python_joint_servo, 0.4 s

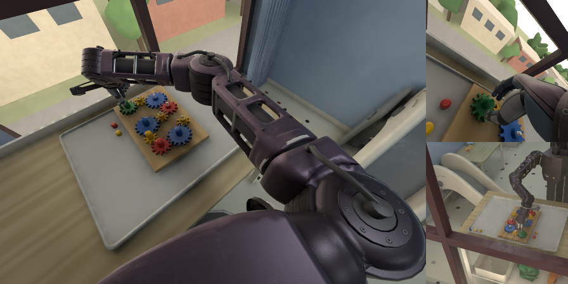R joints 85 2 -87 63 52 -71 63, 626 91 92, 0 0 -100, 100 7 0, 29, tips 13 18 105, 20 60 106, 6 60 105, -8 33 53, -19 34 47. Torso joints 547. Base. Camera 113 -28 493, 47 -21 -86, -41 -91 0
arm.servo_j([1.482, 0.031, -1.517, 1.104, 0.903, -1.248, 1.098])
arm.gripper.move(0.029)
arm.move_thumb(0.013, 0.018, 0.105)
arm.move_index(0.020, 0.060, 0.106)
arm.move_middle(0.006, 0.060, 0.105)
arm.move_ring(-0.008, 0.033, 0.053)
arm.move_little(-0.019, 0.034, 0.047)
torso.move(0.547)
base.move(0.000, 0.000, 0.000)

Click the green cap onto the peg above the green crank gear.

arm.servo_j([1.482, 0.049, -1.622, 1.159, 0.920, -1.198, 1.189])
arm.move_thumb(0.013, 0.019, 0.105)
arm.move_index(0.020, 0.061, 0.106)
arm.move_middle(0.006, 0.061, 0.106)
arm.move_ring(-0.008, 0.034, 0.055)
arm.move_little(-0.018, 0.034, 0.049)
torso.move(0.545)
